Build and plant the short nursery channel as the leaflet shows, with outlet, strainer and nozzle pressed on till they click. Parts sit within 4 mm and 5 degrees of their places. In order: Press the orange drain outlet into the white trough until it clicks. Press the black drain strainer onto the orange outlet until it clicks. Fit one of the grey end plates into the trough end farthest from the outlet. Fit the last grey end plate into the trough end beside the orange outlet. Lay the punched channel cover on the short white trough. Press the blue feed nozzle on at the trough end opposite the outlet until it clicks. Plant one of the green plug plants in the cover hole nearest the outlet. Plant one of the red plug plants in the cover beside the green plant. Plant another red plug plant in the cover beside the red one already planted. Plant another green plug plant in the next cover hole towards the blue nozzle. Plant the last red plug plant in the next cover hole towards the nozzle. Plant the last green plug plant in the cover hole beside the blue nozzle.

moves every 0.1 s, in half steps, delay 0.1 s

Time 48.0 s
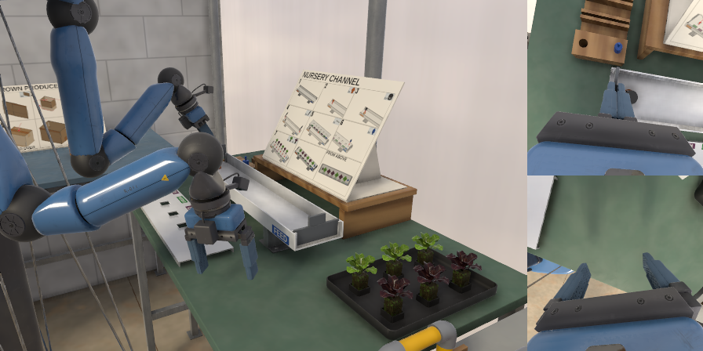C519 R484605419514599506592490461094e400572415 L462584575545586523546500411005e387578517

L500508500
L500510500
L500510498
L500510498
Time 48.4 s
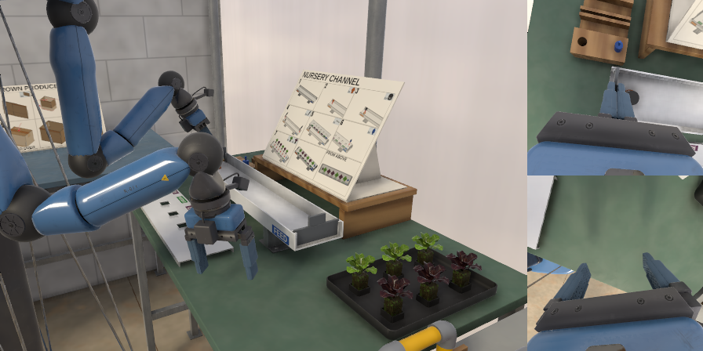C519 R484605419514599506592489461094e400572415 L462586575545586523546500411005e386578516

L500512500
L500512500
L498510500
L498508500
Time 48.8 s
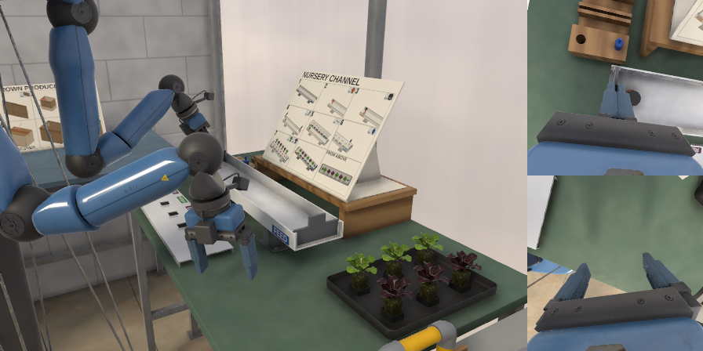C519 R484605419514599506592490461094e400572415 L462589575544587523546500411005e384578515

L500506500
L500504500
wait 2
L500502500500500498521
hold
